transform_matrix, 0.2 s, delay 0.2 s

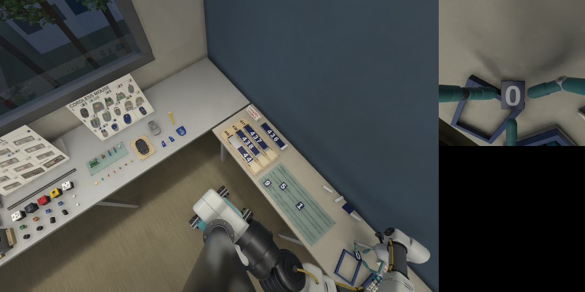R 393 -673 3, -31 -3 -95, 14 -99 -1, 46, tips 0 -29 167, 26 15 168, -26 14 167. Base. Camera 19 26 1146, 26 26 -93, 69 -72 -1
matrix: 0.939 0.138 -0.315 0.393 0.135 -0.990 -0.030 -0.673 -0.316 -0.014 -0.949 0.003; gripper: 0.046; thumb: 0.000 -0.029 0.167; index: 0.026 0.015 0.168; middle: -0.026 0.014 0.167
base: 0.000 0.000 0.000

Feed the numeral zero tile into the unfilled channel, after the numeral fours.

matrix: 0.939 0.136 -0.315 0.393 0.129 -0.991 -0.044 -0.679 -0.318 0.000 -0.948 0.001; thumb: 0.000 -0.029 0.168; index: 0.026 0.015 0.167
